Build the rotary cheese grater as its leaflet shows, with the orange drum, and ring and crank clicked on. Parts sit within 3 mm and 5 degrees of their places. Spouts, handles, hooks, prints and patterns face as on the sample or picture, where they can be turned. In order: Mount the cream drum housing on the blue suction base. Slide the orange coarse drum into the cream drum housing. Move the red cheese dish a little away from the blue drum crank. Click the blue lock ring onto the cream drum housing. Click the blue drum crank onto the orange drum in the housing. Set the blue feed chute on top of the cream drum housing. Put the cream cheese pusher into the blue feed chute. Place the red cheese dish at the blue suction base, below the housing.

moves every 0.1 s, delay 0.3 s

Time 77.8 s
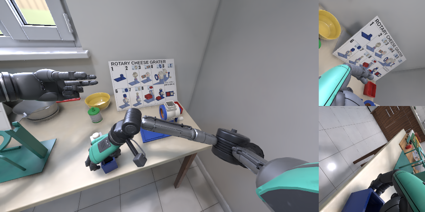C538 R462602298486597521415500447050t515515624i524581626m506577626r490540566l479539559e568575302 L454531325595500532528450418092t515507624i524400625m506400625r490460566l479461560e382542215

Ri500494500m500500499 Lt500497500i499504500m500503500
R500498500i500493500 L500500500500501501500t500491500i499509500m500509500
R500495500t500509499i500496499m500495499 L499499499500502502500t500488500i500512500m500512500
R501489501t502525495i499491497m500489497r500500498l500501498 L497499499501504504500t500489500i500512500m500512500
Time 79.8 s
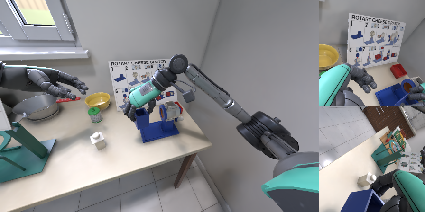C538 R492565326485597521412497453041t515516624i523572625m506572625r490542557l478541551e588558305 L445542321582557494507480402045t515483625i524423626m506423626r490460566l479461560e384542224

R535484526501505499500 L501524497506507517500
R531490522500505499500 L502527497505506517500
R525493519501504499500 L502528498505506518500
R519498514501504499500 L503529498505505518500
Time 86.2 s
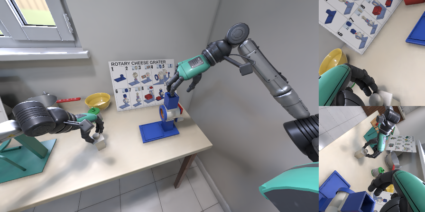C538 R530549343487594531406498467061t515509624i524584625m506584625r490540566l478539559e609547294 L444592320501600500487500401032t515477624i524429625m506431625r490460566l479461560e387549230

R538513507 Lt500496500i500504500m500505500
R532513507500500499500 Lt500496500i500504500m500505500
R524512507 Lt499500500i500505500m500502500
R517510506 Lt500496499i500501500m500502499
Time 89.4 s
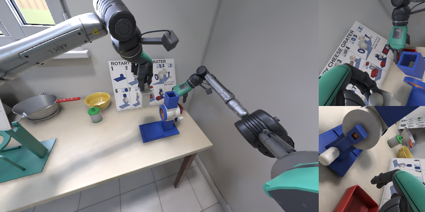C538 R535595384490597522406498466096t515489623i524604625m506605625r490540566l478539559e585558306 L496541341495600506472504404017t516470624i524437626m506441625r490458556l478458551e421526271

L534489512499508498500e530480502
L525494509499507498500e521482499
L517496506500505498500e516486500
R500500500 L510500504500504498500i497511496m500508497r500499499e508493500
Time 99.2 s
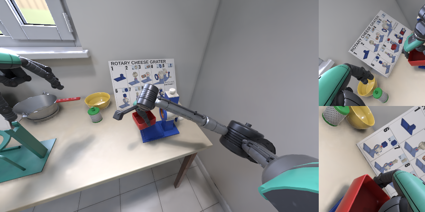C538 R492591345520597514449498586088t516496625i524599626m506597625r490543556l478542550e575569304 L434535304503598519472519406091t515507625i524400626m506400626r490460566l479461560e381522206

R509506497500507499500
R505503498500504499500
R502500499499502499500
hold
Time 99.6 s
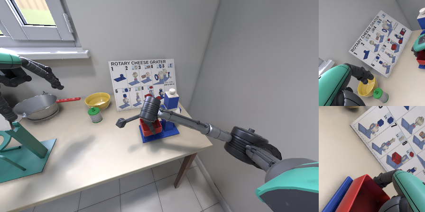C538 R499598341523597510465499594088t515495625i524599626m506597625r490543556l478542550e579572301 L434535304503598519472519406091t515507625i524400626m506400626r490460566l479461560e381522206

hold
hold
R501501500
R501502501
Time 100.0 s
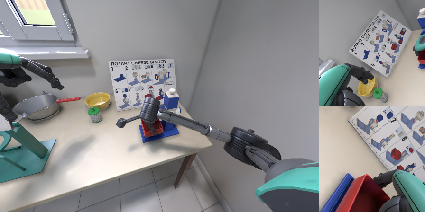C538 R500598341524597509467500594088t515495625i524599626m506597625r490543556l478542550e579573301 L434535304503598519472519406091t515507625i524400626m506400626r490460566l479461560e381522206

R501503501501500501500
R502505501501500502500
R502506501
R502507501
R501506501501500501500
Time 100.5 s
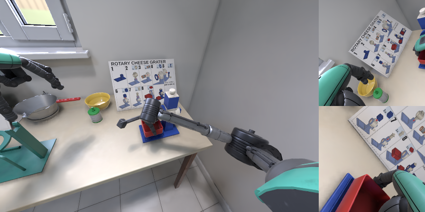C538 R501599341523597509467499594088t515495625i524599626m506597625r490543556l478542550e579573301 L434535304503598519472519406091t515507625i524400626m506400626r490460566l479461560e381522206

R501505501
R500503500t499516502m500491500
R500503500
R500503500
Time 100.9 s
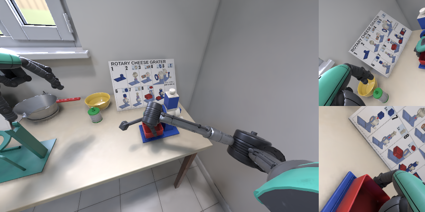C538 R501602342522597510467497594088t515495625i524599626m506597625r490543556l478542550e581574299 L434535304503598519472519406091t515507625i524400626m506400626r490460566l479461560e381522206

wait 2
R500502500499500500500
R500501500
R500500500
hold
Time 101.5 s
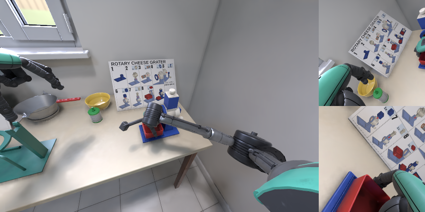C538 R501602342522597510468497595088t514495625i524599626m506596625r490543556l478542550e581574299 L434535304503598519472519406091t515507625i524400626m506400626r490460566l479461560e381522206

R500500500501500500500
R500501500
R500502500
R500502500500500500500
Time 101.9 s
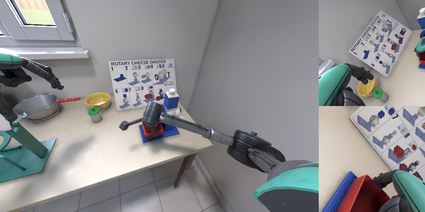C538 R501602342522597509468498595088t514495625i524599626m506597625r490543556l478542550e581574299 L434535304503598519472519406091t515507625i524400626m506400626r490460566l479461560e381522206

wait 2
Rt501508502i500496501m500495500
Rt501500500i500499500m500500501
Rt500499500i500501500m500501500
R501502499i500502500m500502500
Rt500499500i500502500m500502500
Rt500499500i500501500m500503500
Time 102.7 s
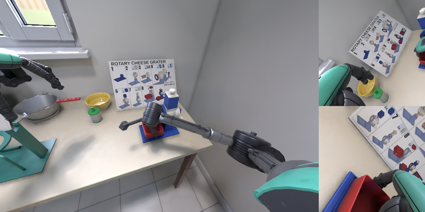C538 R501603342522597509468498595091t513493624i524600626m506597626r490543556l478542550e581574299 L434535304503598519472519406091t515507625i524400626m506400626r490460566l479461560e381522206

Rt501498500i499500500m500503500
Ri500499500
hold
hold
hold
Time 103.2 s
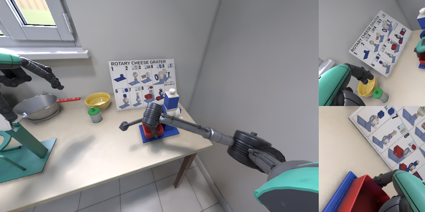C538 R501603342522597510468498595096t513489623i524605625m506601626r490543556l478542550e581574299 L434535304503598519472519406091t515507625i524400626m506400626r490460566l479461560e381522206

hold
Rt501502501
Rt501503501i500502500
Rt501504501
hold
R500500500t501505502
R499498500
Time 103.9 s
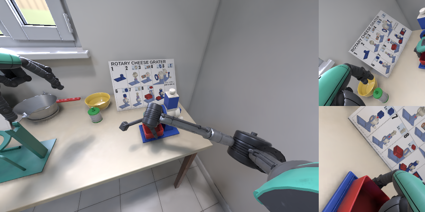C538 R501603342522597510468497595096t513487622i524603625m506602626r490543556l478542550e581574299 L434535304503598519472519406091t515507625i524400626m506400626r490460566l479461560e381522206

R498493500
R497486499501498502500t501503501
R497477499502497503500i500499501
R498468499503495504500t500498500i500498501m500503500r500499502l500499501
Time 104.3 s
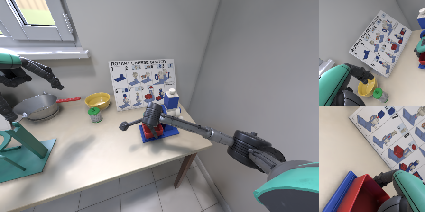C538 R501602342522597510468498595096t513490623i524605624m506602626r490543556l478542550e581574299 L434535304503598519472519406091t515507625i524400626m506400626r490460566l479461560e381522206

R499460499504493506500t500497499i500499500r500498504l501498505e509486506
R501453500504492507500t501497499r500499503l500498504
R504449502504491508500r500499506l501499505
R508447503504491508500l500499504
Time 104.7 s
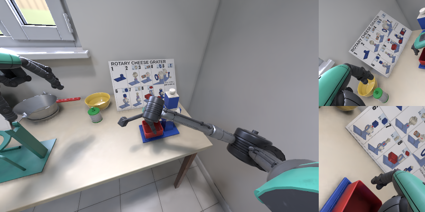C538 R500594341518598513464494593096t514492624i524604625m506602626r490543557l478542551e582572300 L434535304503598519472519406091t515507625i524400626m506400626r490460566l479461560e381522206

R514447504504491507500r500499505l501499504
R520449504503492507500r500500502l500500502
R526451505503493506500r500500502l500500501
R531454505502494504500l500500501
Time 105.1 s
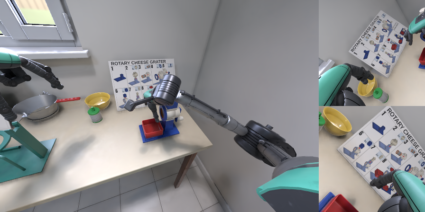C538 R501573342505598520454484587096t515489623i523600626m506604626r490541563l478539557e587565302 L434535304503598519472519406091t515507625i524400626m506400626r490460566l479461560e381522206

R536458505502496503500e529479488
R540463505501497503500
R544468504501497502500
R548473503500498501500
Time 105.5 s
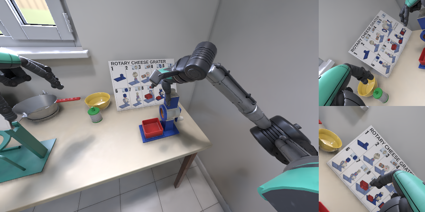C538 R511552344494597525446476581096t515490624i523600626m506604626r490540566l478539559e597558300 L434535304503598519472519406091t515507625i524400626m506400626r490460566l479461560e381522206

R550479502499500500500
R550485502498501498500
R547490501498502497500e518493477
R541495501498503497500
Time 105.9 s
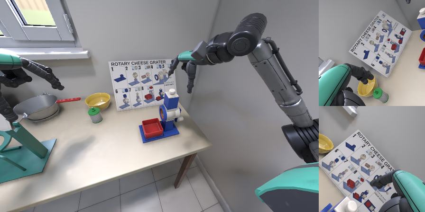C538 R529538346490596526444473578096t515489623i523600626m506604626r490541566l478539560e611550291 L434535304503598519472519406091t515507625i524400626m506400626r490460566l479461560e381522206

R534500501497503496500
R526503501497503496500
R517504501498503497500
R509503501498503497500
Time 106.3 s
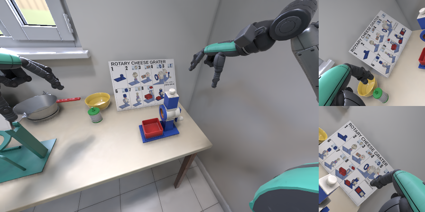C538 R548534347494597524445477580096t515489623i523600626m506604626r490541566l478539560e619547281 L434535304503598519472519406091t515507625i524400626m506400626r490460566l479461560e381522206

R504502500
R502501500
hold
hold
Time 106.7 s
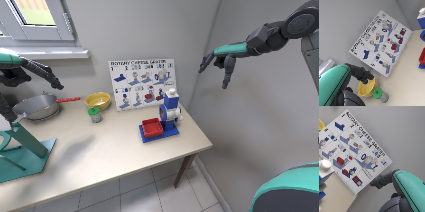C538 R556535347499598520447482583096t515489623i523600626m506605626r490541566l478539560e619549280 L434535304503598519472519406091t515507625i524400626m506400626r490460566l479461560e381522206

hold
hold
hold
hold
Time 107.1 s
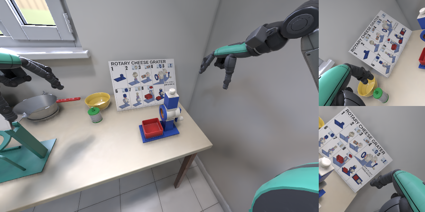C538 R557535347500598520448483583096t515489623i523600626m506605626r490541566l478539560e619549280 L434535304503598519472519406091t515507625i524400626m506400626r490460566l479461560e381522206

hold
hold
hold
hold
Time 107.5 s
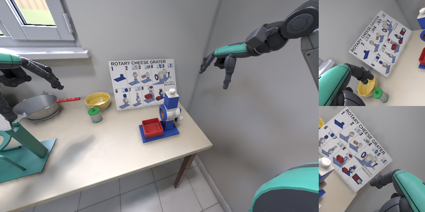C538 R557535347500598520448483584096t515489623i523600626m506605626r490541566l478539560e619549280 L434535304503598519472519406091t515507625i524400626m506400626r490460566l479461560e381522206

hold
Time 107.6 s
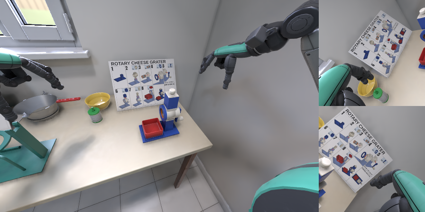C538 R557535347500598520448483584096t515489623i523600626m506605626r490541566l478539560e619549280 L434535304503598519472519406091t515507625i524400626m506400626r490460566l479461560e381522206

hold
hold
hold
hold
hold
hold
hold
hold
hold
hold
hold
hold
hold
hold
hold
hold
hold
hold
hold
hold
hold
Ri500504499
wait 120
done
